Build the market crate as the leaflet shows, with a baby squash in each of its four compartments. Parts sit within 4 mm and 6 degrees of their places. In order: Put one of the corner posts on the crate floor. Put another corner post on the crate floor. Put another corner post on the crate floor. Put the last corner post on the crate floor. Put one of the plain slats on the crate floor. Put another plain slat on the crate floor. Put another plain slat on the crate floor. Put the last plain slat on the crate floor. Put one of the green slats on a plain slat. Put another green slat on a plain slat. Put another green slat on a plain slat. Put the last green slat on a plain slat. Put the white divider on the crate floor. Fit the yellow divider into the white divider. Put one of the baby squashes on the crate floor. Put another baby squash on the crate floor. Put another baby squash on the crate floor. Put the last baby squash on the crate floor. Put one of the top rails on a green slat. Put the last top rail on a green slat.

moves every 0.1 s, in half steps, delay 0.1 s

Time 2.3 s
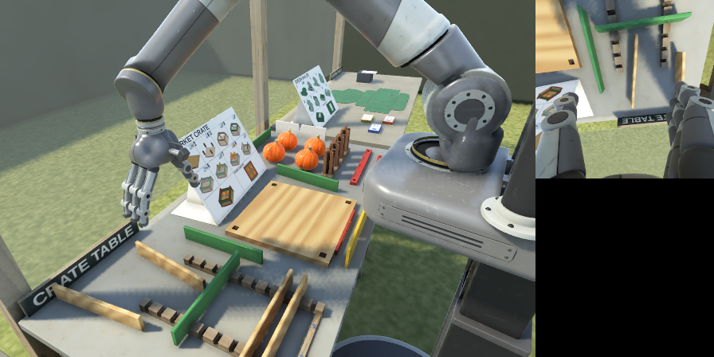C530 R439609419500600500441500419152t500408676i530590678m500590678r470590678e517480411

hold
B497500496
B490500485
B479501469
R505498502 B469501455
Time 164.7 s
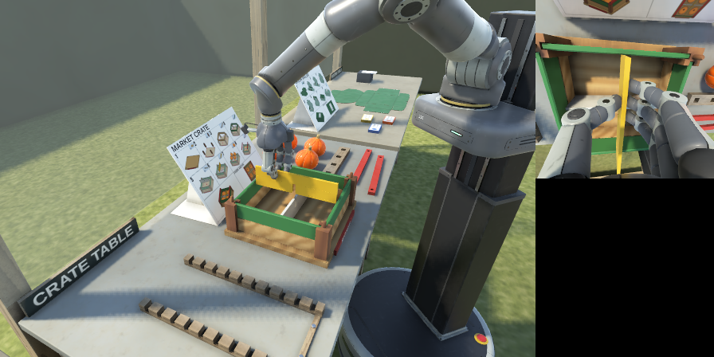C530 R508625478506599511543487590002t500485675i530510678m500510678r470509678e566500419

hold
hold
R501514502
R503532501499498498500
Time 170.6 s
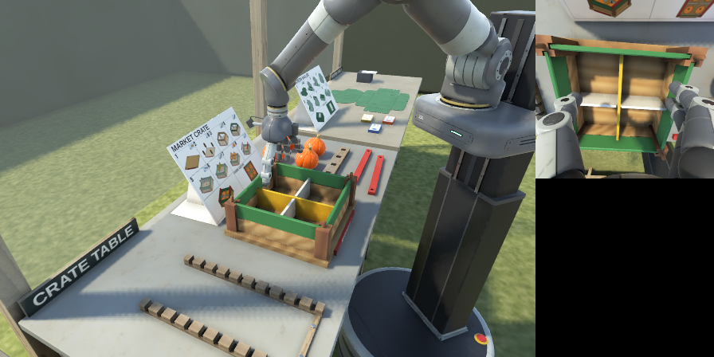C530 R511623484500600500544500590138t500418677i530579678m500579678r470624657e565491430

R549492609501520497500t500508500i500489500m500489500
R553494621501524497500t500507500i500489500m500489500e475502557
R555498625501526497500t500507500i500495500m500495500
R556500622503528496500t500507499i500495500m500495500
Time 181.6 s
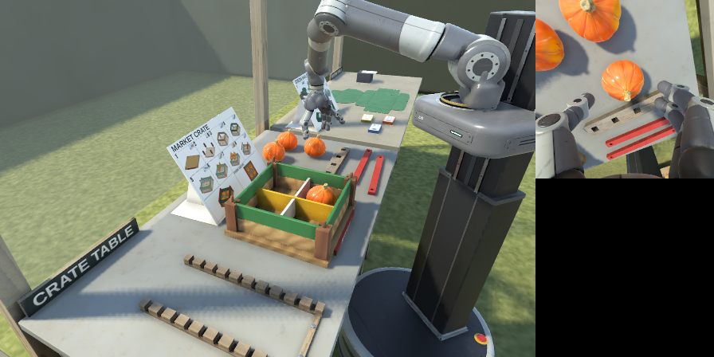C530 R556637589507600502583493556104t500436676i530562678m500563678r470625657e552515504

hold
hold
hold
R498514501
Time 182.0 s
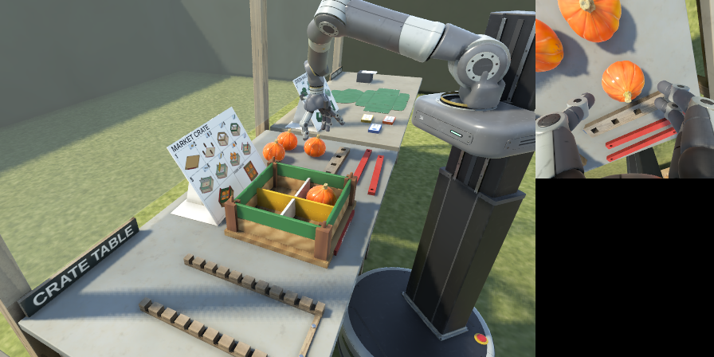C530 R556637589506600502583493555104t500436676i530562678m500563678r470625657e552515504

R494532501
R496552500498500501500
R498566501
R498562501
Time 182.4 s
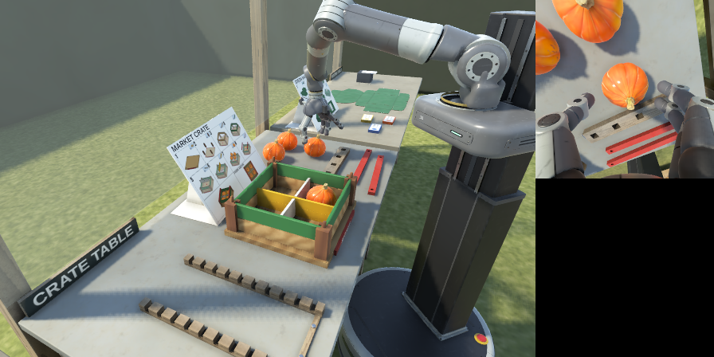C530 R555646589506600501583494556104t500436676i530562678m500563678r470625657e551522507

R500548500
R499528498
R499510498
R500502500
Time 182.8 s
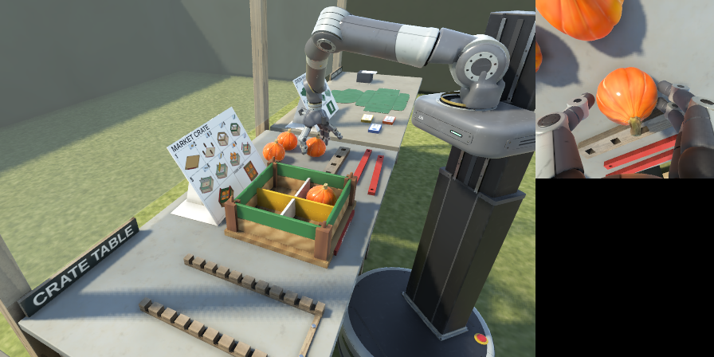C530 R555655589506600501583494556104t500436676i530562678m500563678r470625657e551527509

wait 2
Rm500499500
Rt500511500i500490500m500501500
Rt500518500i500489500m500490500
Rt500518500i500489500m500489500
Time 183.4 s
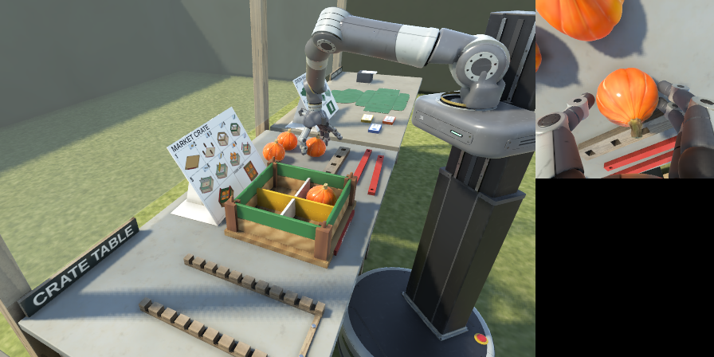C530 R555655589506600501583494555100t500440676i530559678m500563678r470625657e551527509

Rt500517500i500489500m500489501
Rt500517499m500489500
Rt500518499i500489500
Rt500519499
Rt500519498
Rt500519498m500488500
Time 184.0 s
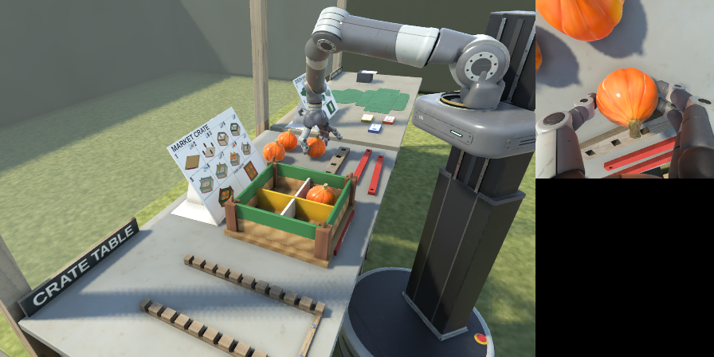C530 R555655589506600501583494556092t500446677i530557678m500562678r470625657e551527509

hold
hold
R500478500
R499452498
R496416493500494500500
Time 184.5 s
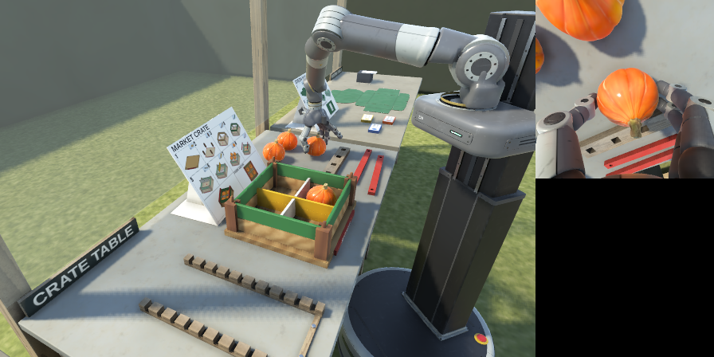C530 R555651589506600501583494555092t500447677i530558678m500562678r470625657e551523508

R493388481500486500500
R481378462500466500500e508406443
R474386442499446498500e514402433
R464404422499432498500e523400424
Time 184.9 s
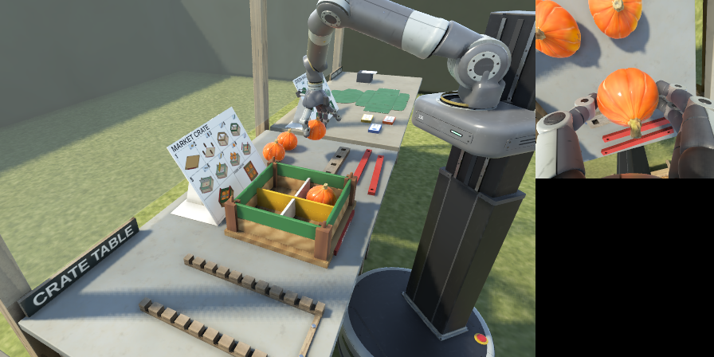C530 R551626581505600503566494574092t500447677i530558678m500562678r470625657e553503496

R459422407500426500500
R452444394499422498500
R450460389499422498500
R448476385499424498500
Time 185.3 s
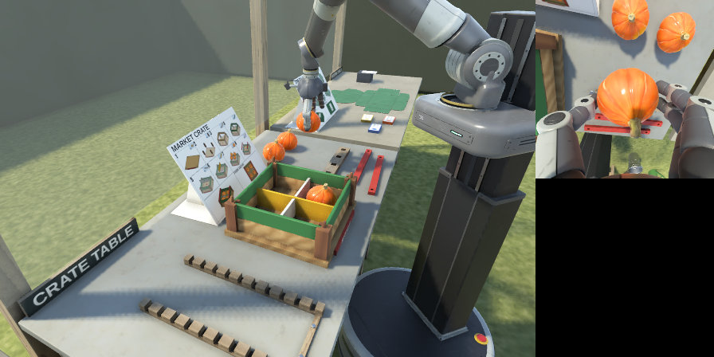C530 R541613558503600506514493599092t500447677i530558678m500562678r470625657e561484479

R448486385499424498500
R447492383497424499500
R447496383498424501500
R448498385498424501500
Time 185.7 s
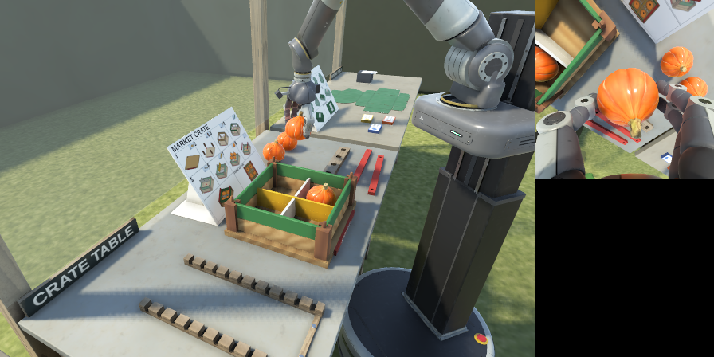C530 R530612533499600507456493589092t500447677i530558678m500562678r470625657e569474468

R450498384498424501500
R447498383498424501500
R448498385500424500500
R448498385500424500500
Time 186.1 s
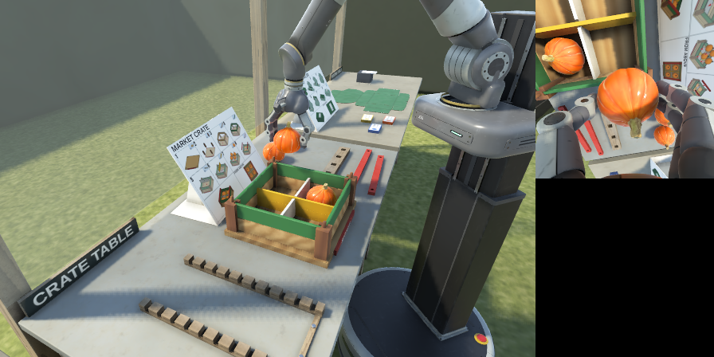C530 R518612507496600505413494549092t500447677i530558678m500562678r470625657e573470461

R450498384497426499500
R450500389498430501500
R450502393498436501500e495508471
R451504397498450501500e489514465
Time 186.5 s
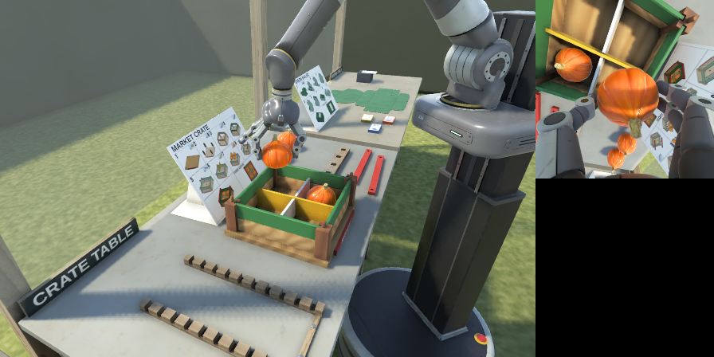C530 R507612481494600502400494496092t500447677i530558678m500562678r470625657e574471455

R457508403500468500500e488518466
R470516430500484500500
R484524463
R494518487
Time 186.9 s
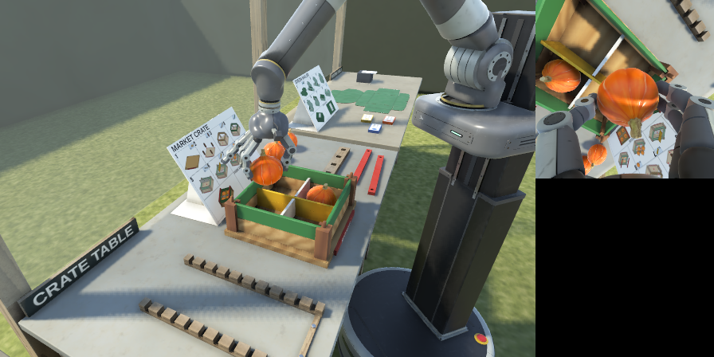C530 R501616465495600502402495480092t500447677i530558678m500562678r470625657e570475448

R499508498
hold
R501498502498500501500
hold
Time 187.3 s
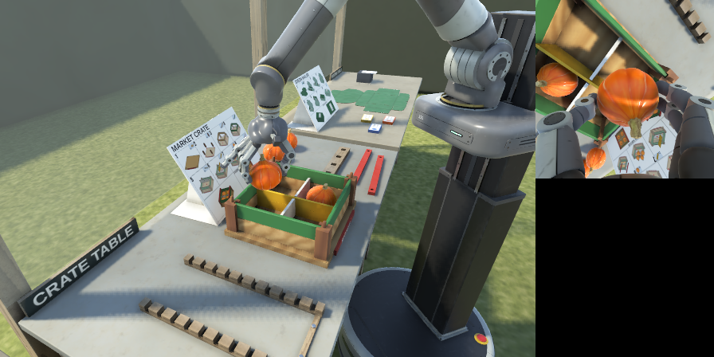C530 R500618465494600501402494480092t500447677i530558678m500562678r470625657e569476449

hold
R502514499
R504536498499500503500
R503556501
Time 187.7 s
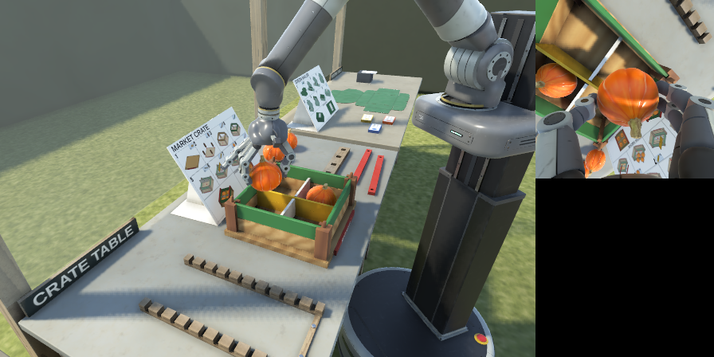C530 R500622465493600501402494480092t500447677i530558678m500562678r470625657e567478449

R501570502
R500576500
R500574500
R500564500
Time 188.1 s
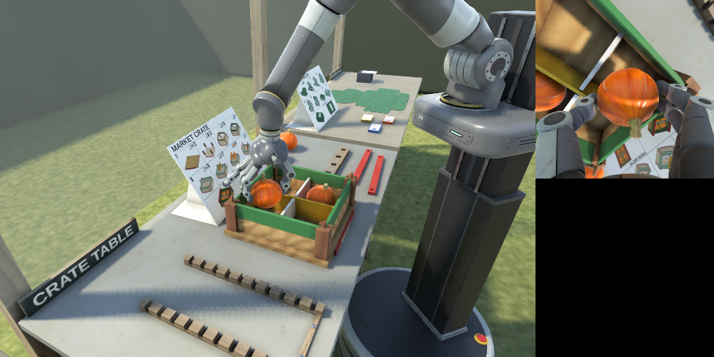C530 R500639465493600501402494480092t500447677i530558678m500562678r470625657e559488451

R503554501
R502542499
R500530500
R500516500
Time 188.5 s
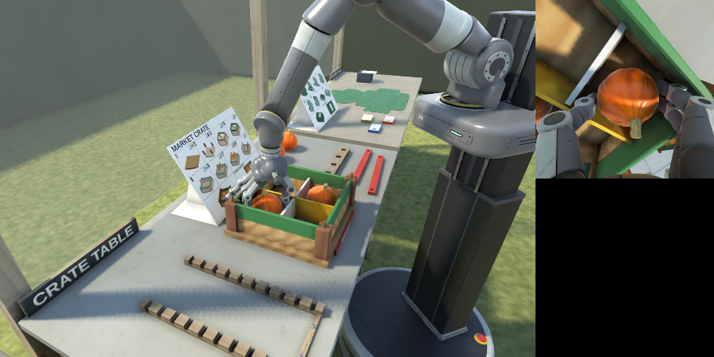C530 R500649465493600501402493480092t500447677i530558678m500562678r470625657e554495452

R502506499
hold
hold
hold
R501500502t500514499i500491500m500490500
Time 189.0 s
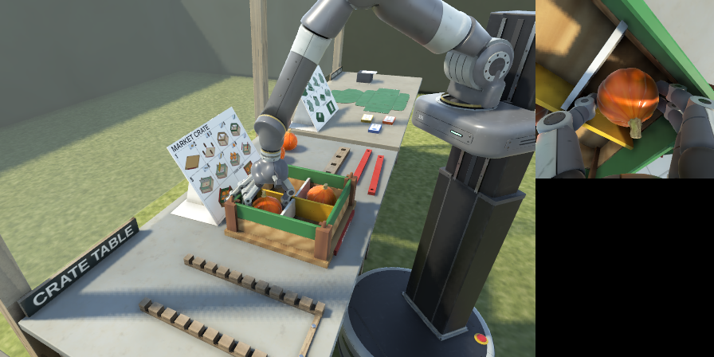C530 R501650465493600500402493480092t500447677i530558678m500562678r470625657e554496452

Rt500505500i500497500m500497500
Rt500499500i500501500m500501500
R500498500t500498500i500502500m500502500
Rt500497500i500503500m500503500
R500496500t500496500i500504500m500504500
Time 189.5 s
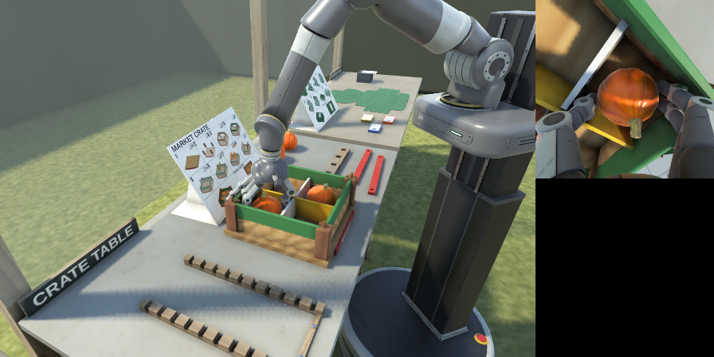C530 R501650465493600500402493480097t500444677i530560678m500564678r470625657e554496453

R502480499t500490499i500505500m500504500
R504462500t500492499i500502500m500501500
R505442502i500499500m500498500
R502426508m500495500
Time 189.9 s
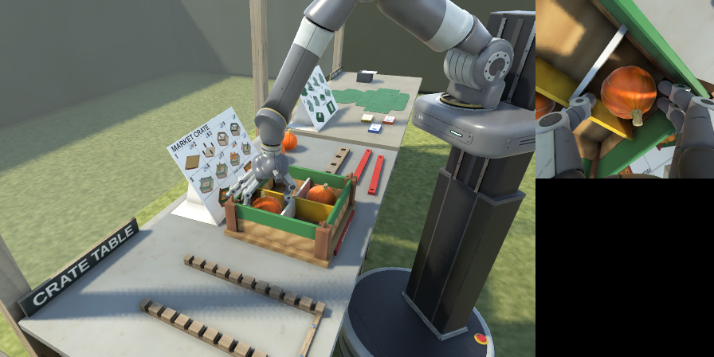C530 R501642465493600500402493480107t500437676i530564678m500567678r470625657e558490452

R502416537501494497500i500499500e538446508
R505416573501484497500e536448536
R507434604499474498500t500499500e525460568
R506458622499464498500
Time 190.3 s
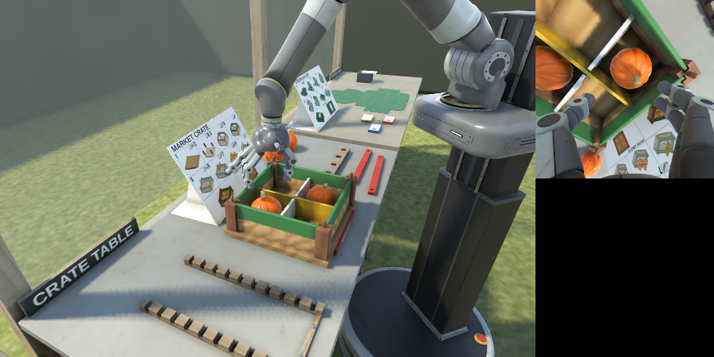C530 R502625480493600500405493469103t500436676i530563678m500563678r470625657e565479460

R505474629500460500500
R507484628500460500500
R507490628500462500500
R506496631500462500500
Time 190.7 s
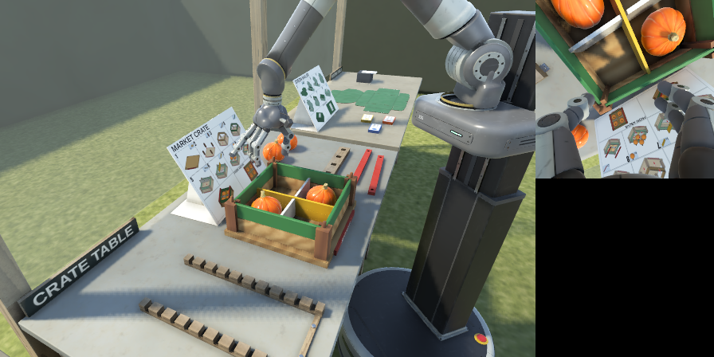C530 R503621508493600498419493441104t500436676i530563678m500563678r470625657e567478482

R506500631502460499500
R506500631502460499500
R506500626500460500500
R508502625500462500500
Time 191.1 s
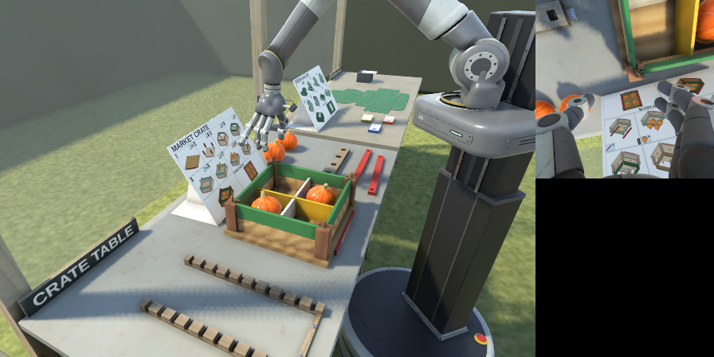C530 R504621537495600496442494419104t500436676i530563678m500563678r470625657e568483502

R507508623501464502500e507542572
R505512618501464502500
R505516614500464500500
R506524608500468500500
